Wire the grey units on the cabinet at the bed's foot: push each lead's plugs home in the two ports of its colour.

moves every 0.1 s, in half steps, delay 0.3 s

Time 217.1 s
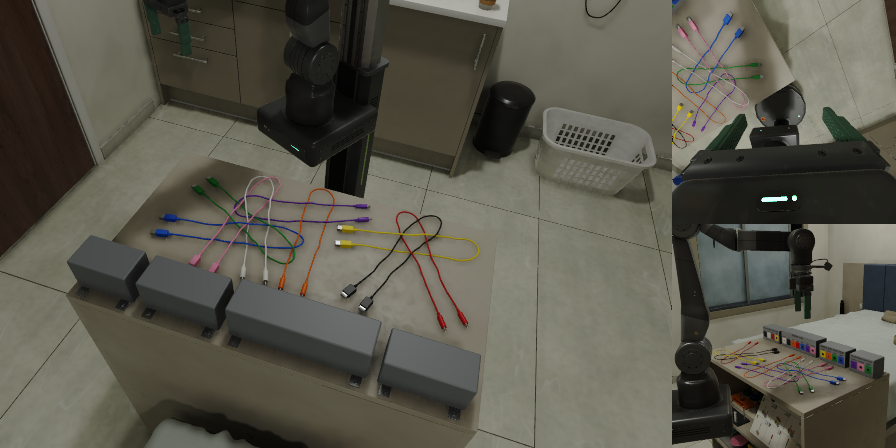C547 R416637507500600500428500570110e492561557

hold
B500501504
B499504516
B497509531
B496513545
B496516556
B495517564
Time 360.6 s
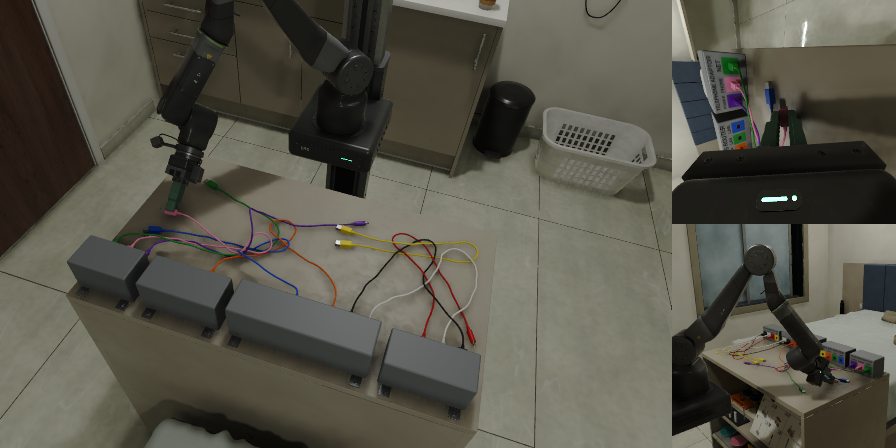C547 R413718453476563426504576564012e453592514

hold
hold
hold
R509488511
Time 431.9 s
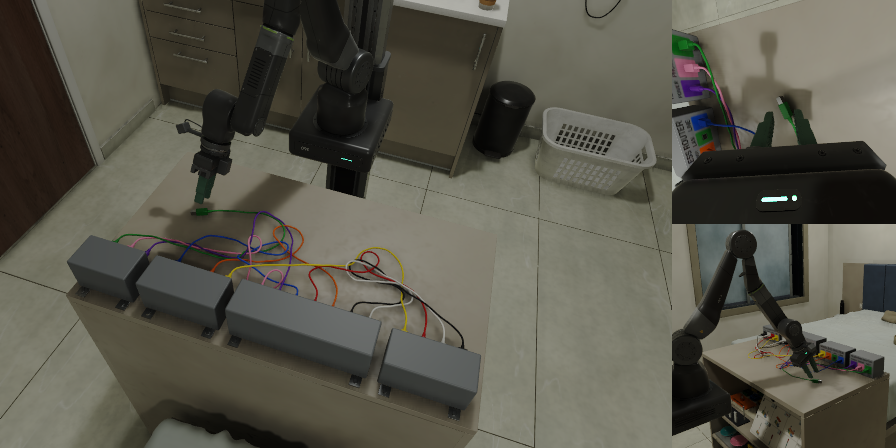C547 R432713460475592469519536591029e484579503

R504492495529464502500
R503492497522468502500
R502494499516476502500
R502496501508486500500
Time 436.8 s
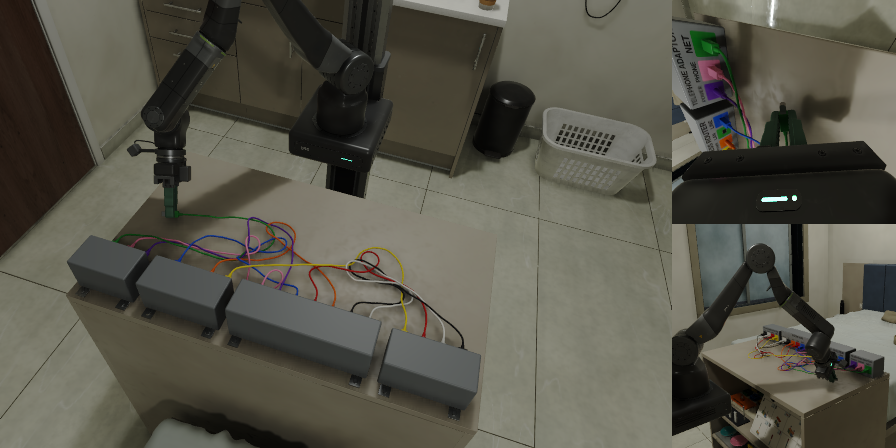C547 R414719449500579439500561579012e458591507

R502500501479500500500
R500498500487500501500
R502498501
hold
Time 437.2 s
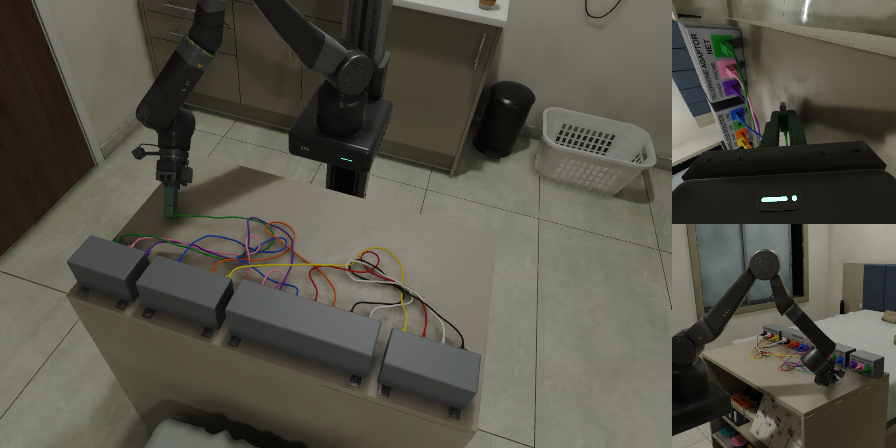C547 R414719449500562422500578562012e449596512

hold
hold
R502498501500500500510
R502498501500500500503
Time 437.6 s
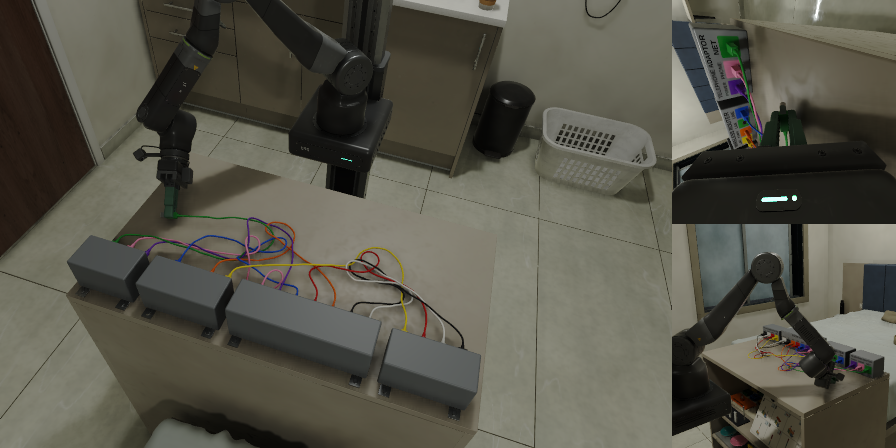C547 R413719449500558418499582558012e447598513

hold
R498498501
R489498501
R481500503
R477498502
R477498502
R477496500
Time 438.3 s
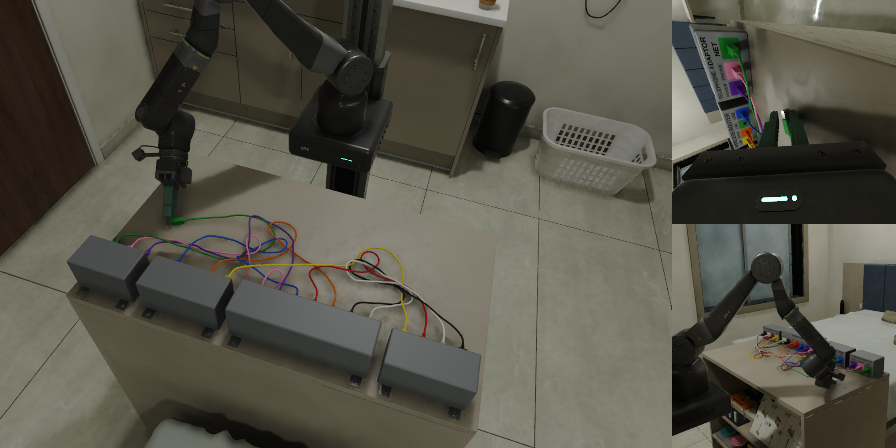C547 R412719449500558419500581558015e446598513

R482494499
R487494501
hold
hold
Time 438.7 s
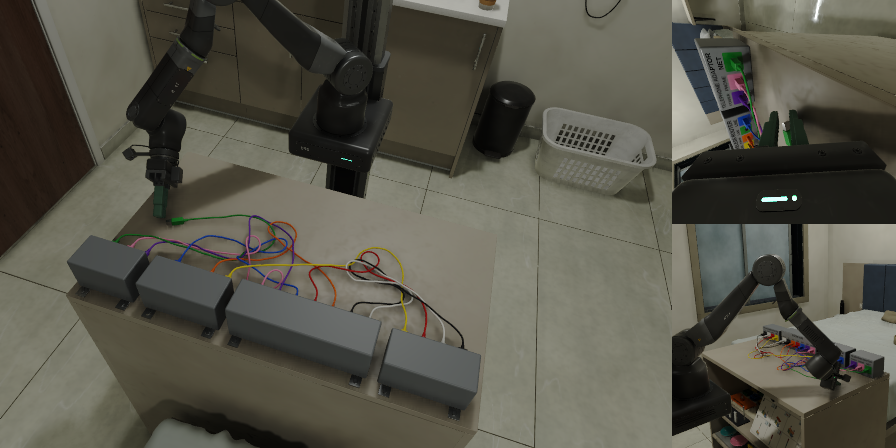C547 R406719449500558418500582558015e444600513

R502498501
hold
hold
R504484501516496500485
R506472502533492501500
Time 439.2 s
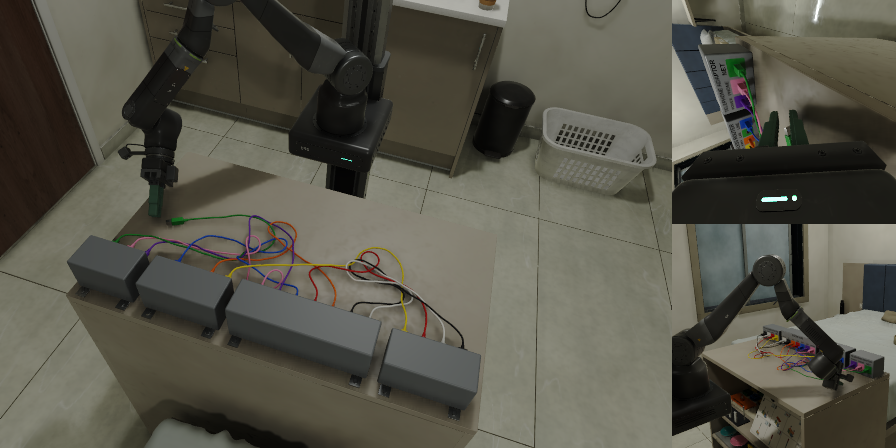C547 R404719449500558419500581558015e444600513

R510472501543492501500
R515480500549492503500
R517488498551492504500
R519494499550492506500
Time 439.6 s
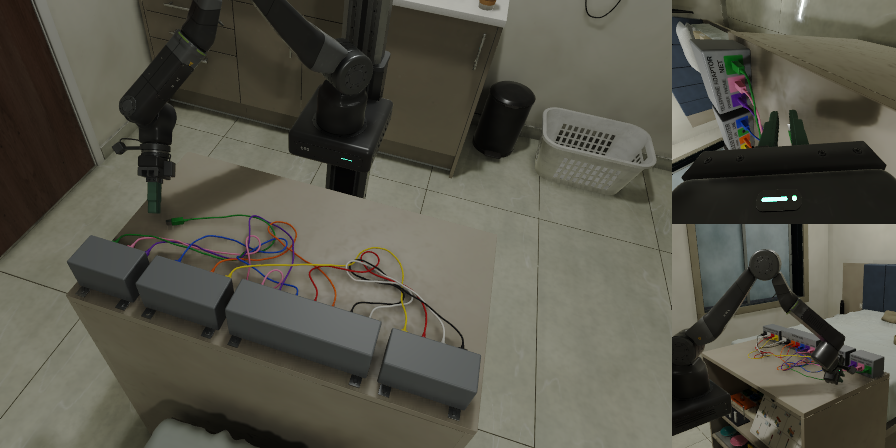C547 R405715449503570429497571570015e450596511

R521498500552492506500
R521496500552492508500
R521498500552490508500
R520500501552490508500
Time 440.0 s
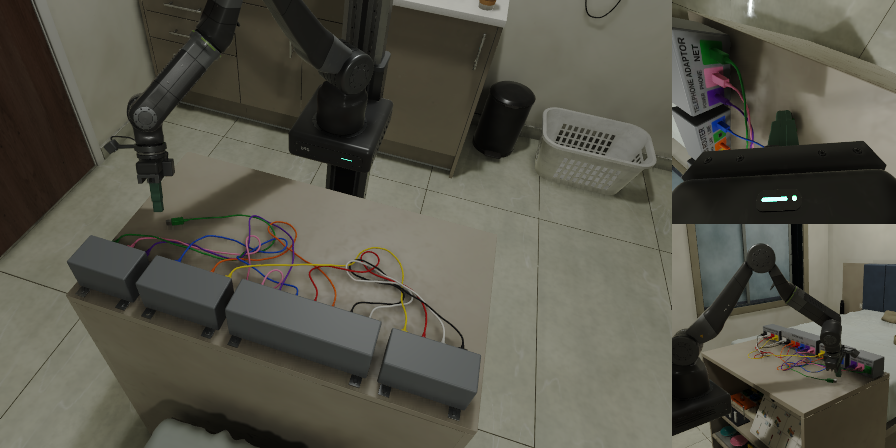C547 R409713449505592460490540591000e461591503

R521500500551492510500
R523500500549492511500
R523502500549490511500
R521506500547492511500
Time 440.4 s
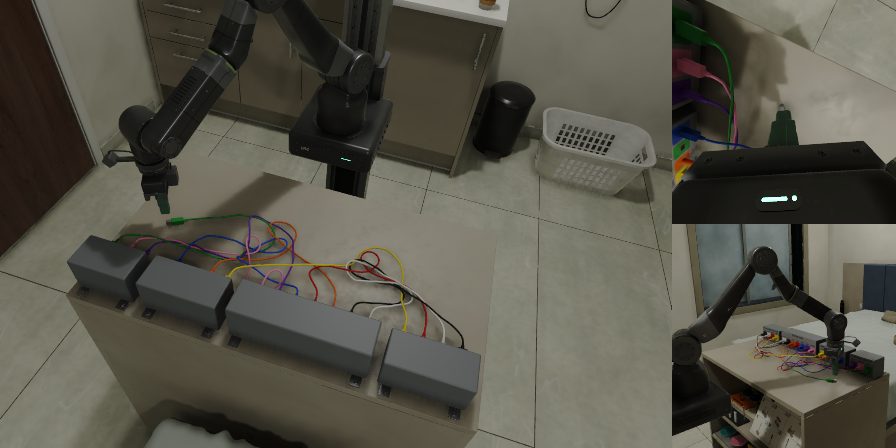C547 R413713448501600499482501598000e468593493

R516516500537494510500
R510524503523496506500
R503522503510498503500
R502516501
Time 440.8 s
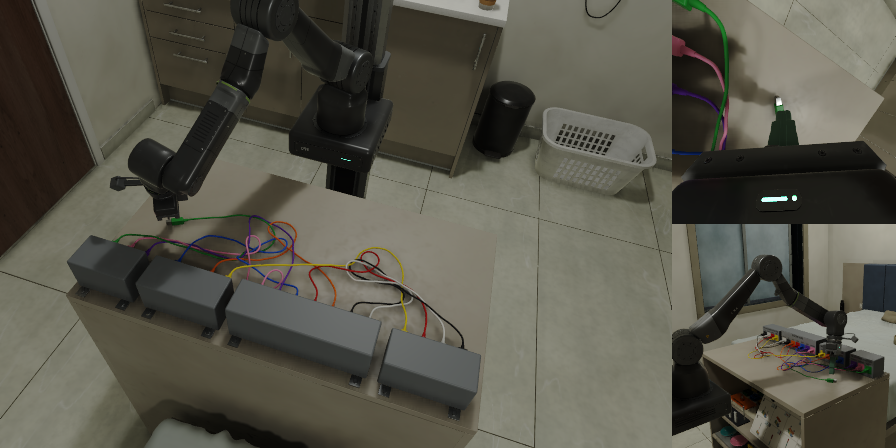C547 R417715448492594534478465591000e473601480

R502506499
R503502497
R503500497
R503500497
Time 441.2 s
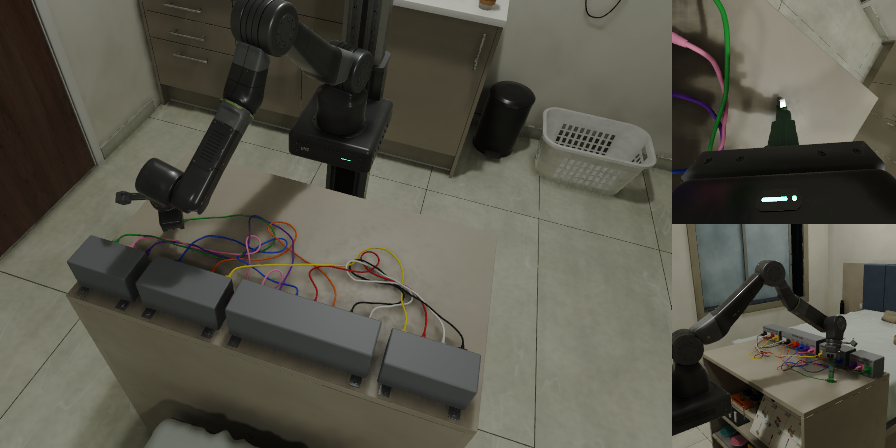C547 R418719448489591541477458588000e473607475

R504500495
R504500495
R504498495
R504498495
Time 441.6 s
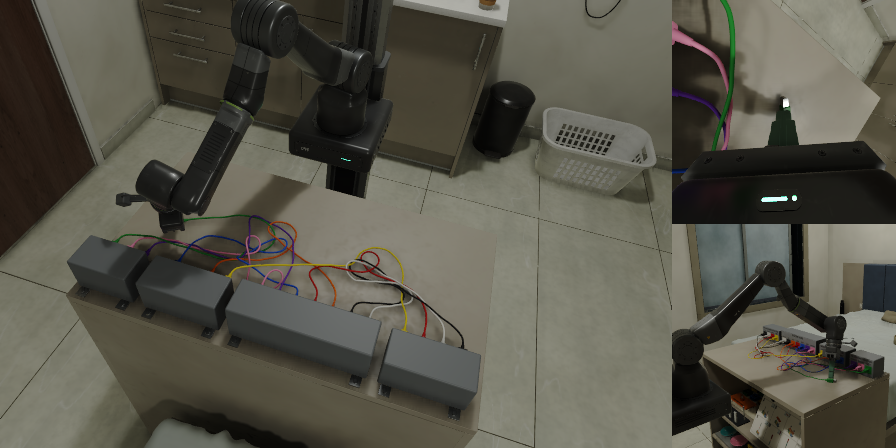C547 R418719447489591541477458588000e473607475

R504498495
R504498495
R504498495
R504500495
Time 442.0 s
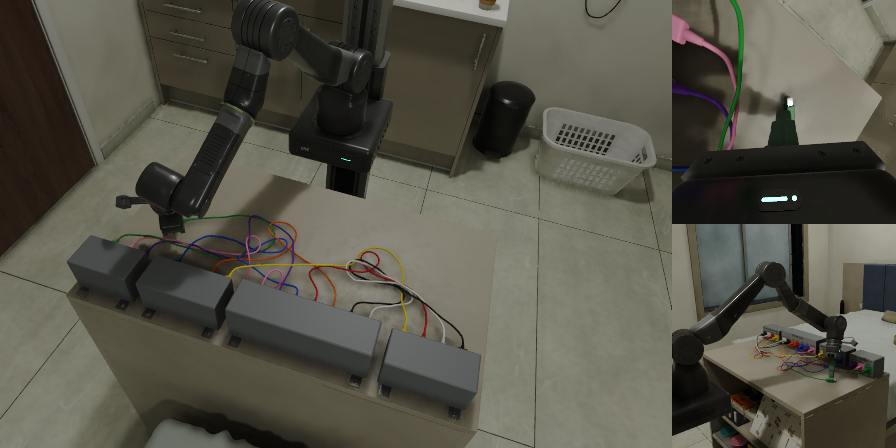C547 R418719445489591541477458588000e473608474

R504500495
R504500495
R501502496
R501502496
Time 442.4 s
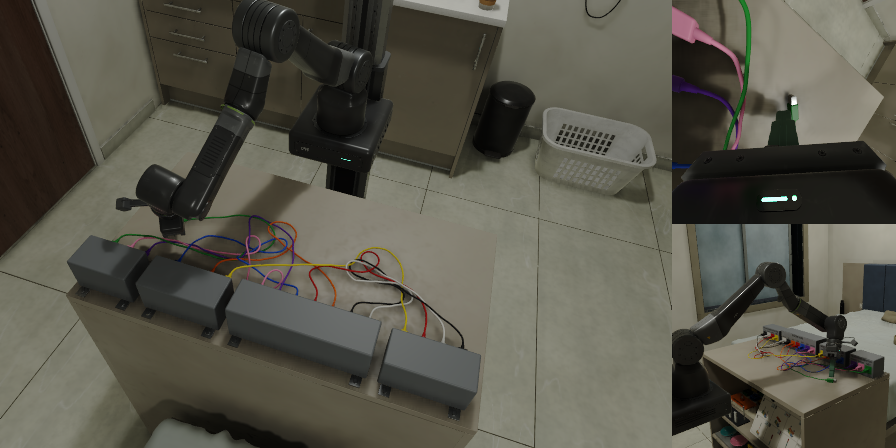C547 R419720444489591541477458588000e474609473

R504502495
R504502495
hold
hold
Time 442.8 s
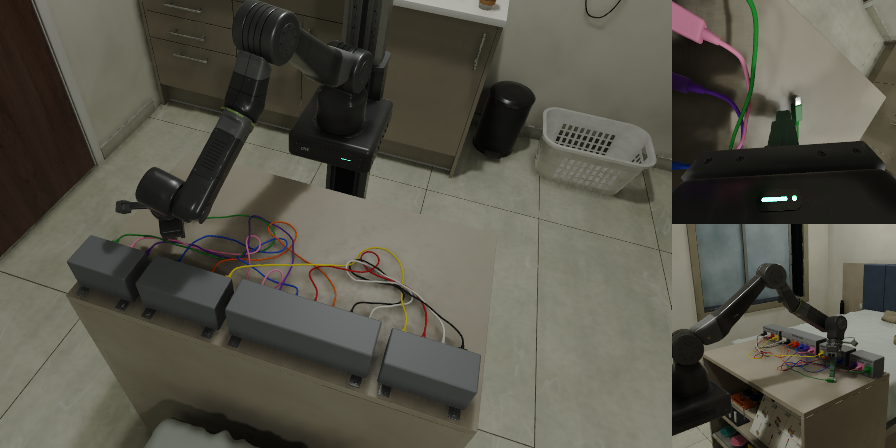C547 R419720442489591541477458588000e474610473

hold
R499480510
R497468520
R496480528
R495504532
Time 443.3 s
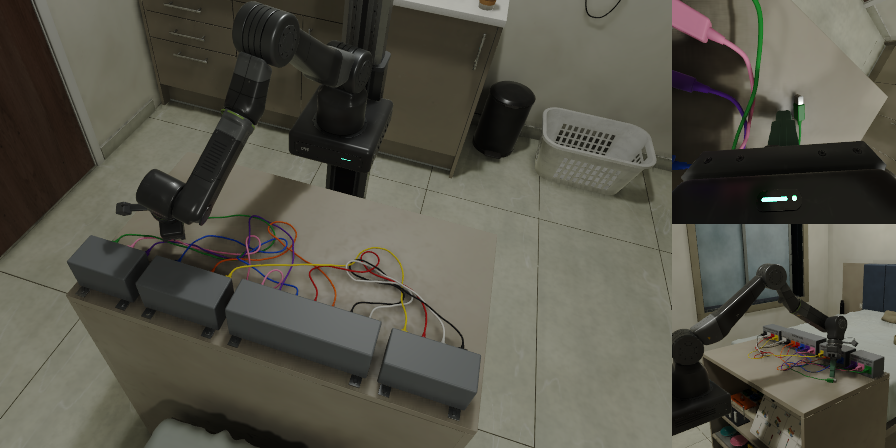C547 R419720442489591541477458588000e474610472

R496514522
R500514508
R502508501
hold
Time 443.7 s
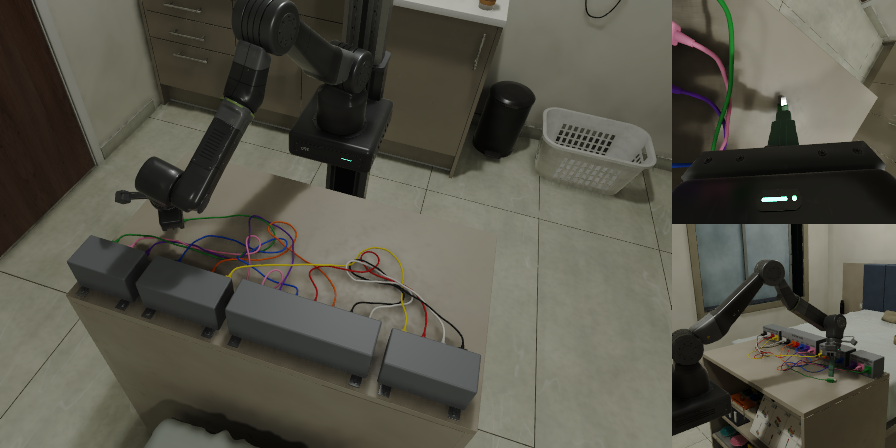C547 R418718448489591541477458588000e474606475

hold
hold
R502504501
R502504499
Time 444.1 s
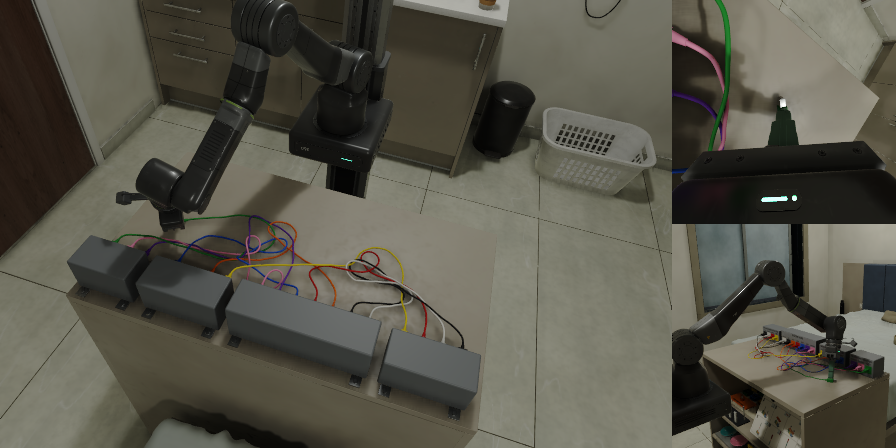C547 R418719448489591541477458588000e473607475

R503506497
R503506497
R503506497
R503504497
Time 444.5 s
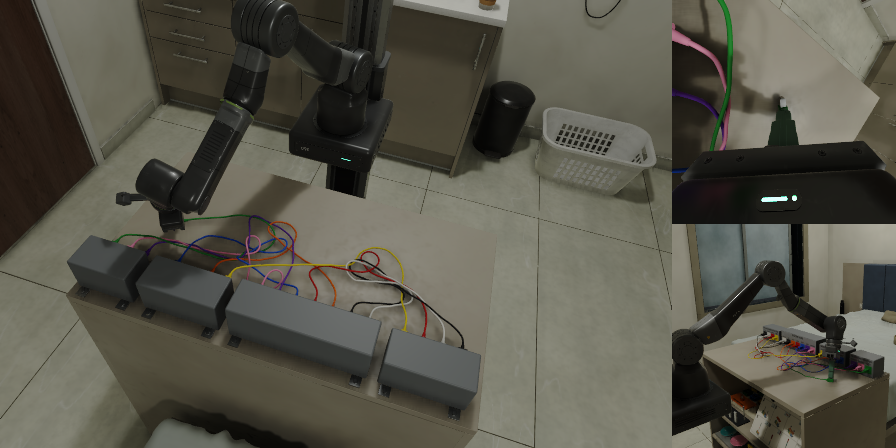C547 R418719447489591541477458588000e473607475

R504504495500500500500
R504504493
R504504493
R504504495
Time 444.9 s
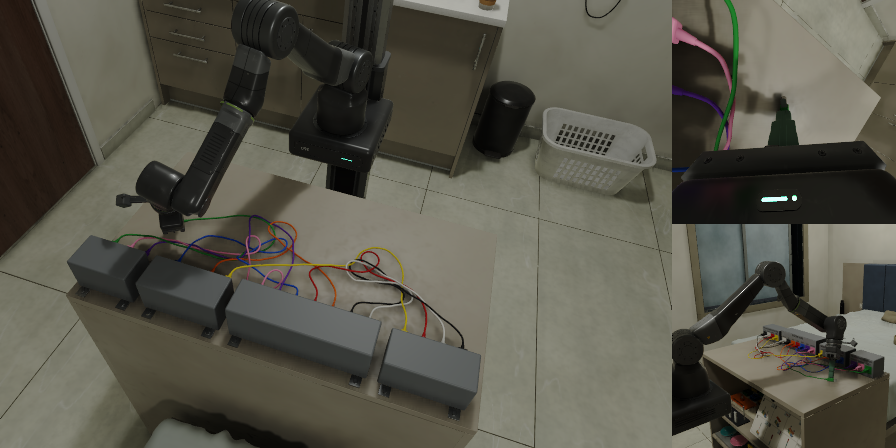C547 R418719446489591541477458588000e473608474

R504506495
R504506495
R504506495
R503506497
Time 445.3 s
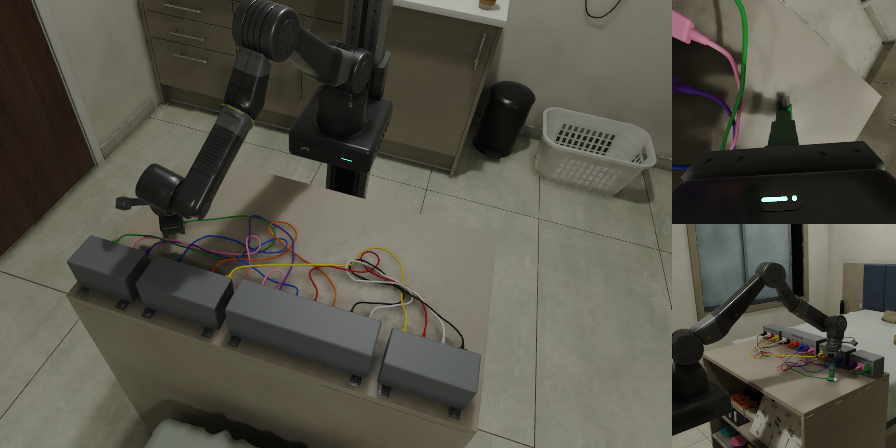C547 R419719444489590541477457588000e474608474

R503506497
R501506496
R501502496
R503502497
